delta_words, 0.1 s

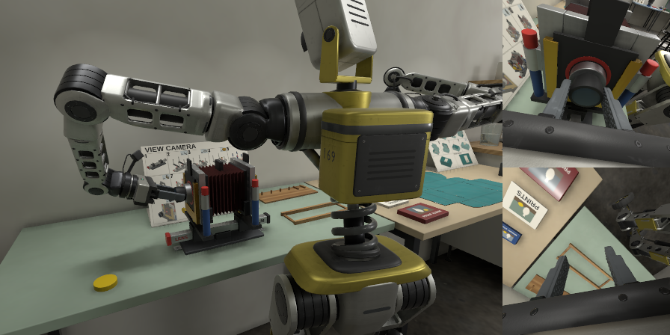R 461 158 975, 0 100 0, -13 0 -99, 54. L -214 278 794, 85 33 42, 44 0 -90, 45. Base. Camera 450, 0 24 97, 100 1 0

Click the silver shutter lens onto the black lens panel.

R left 1 near 1 L left 4 near 2 tipaway 0 open 19 B500500500
